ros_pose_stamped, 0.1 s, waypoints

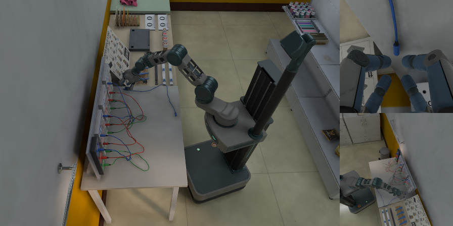R 583 -525 862, 44 -27 -86, 89 28 37, 32, tips 0 -25 157, 26 0 157, 0 25 157, -26 0 158. Base. Camera 752 764 2189, -23 -57 -79, -94 33 4
pose: {position: {x: 0.5828, y: -0.5251, z: 0.8623}, orientation: {x: 0.599, y: 0.754, z: 0.032, w: 0.266}}
gripper: {position: 0.0316}
thumb: {thumb_x: 0.0000, thumb_y: -0.0253, thumb_z: 0.1571}
index: {index_x: 0.0257, index_y: 0.0000, index_z: 0.1573}
middle: {middle_x: 0.0000, middle_y: 0.0253, middle_z: 0.1574}
ring: {ring_x: -0.0258, ring_y: 0.0000, ring_z: 0.1576}
base: {forward: 0.0000, left: 0.0000, turn_left: 0.000}

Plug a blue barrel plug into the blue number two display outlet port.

pose: {position: {x: 0.5846, y: -0.5261, z: 0.8240}, orientation: {x: 0.590, y: 0.744, z: 0.037, w: 0.312}}
gripper: {position: 0.0326}
index: {index_x: 0.0262, index_y: 0.0000, index_z: 0.1572}
middle: {middle_x: 0.0000, middle_y: 0.0258, middle_z: 0.1573}
ring: {ring_x: -0.0258, ring_y: 0.0000, ring_z: 0.1574}
base: {forward: 0.0001, left: 0.0000, turn_left: 0.000}
